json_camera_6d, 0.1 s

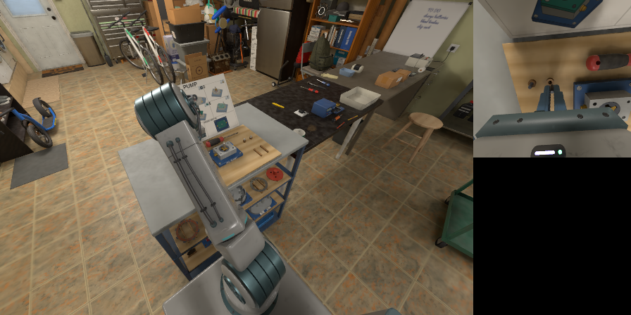R -193 -32 861, 0 71 70, 80 -42 42, 7. Base. Camera 643, 0 -71 -70
{"arm": {"position": [-0.193, -0.032, 0.861], "rotation": [-0.598, -0.559, 0.574, 0.802, -0.421, 0.424], "gripper": 0.007}, "base": [0.000, 0.000, 0.000]}

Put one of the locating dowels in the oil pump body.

{"arm": {"position": [-0.168, -0.047, 0.853], "rotation": [-0.597, -0.558, 0.576, 0.802, -0.420, 0.425], "gripper": 0.000}, "base": [0.000, 0.000, 0.000]}
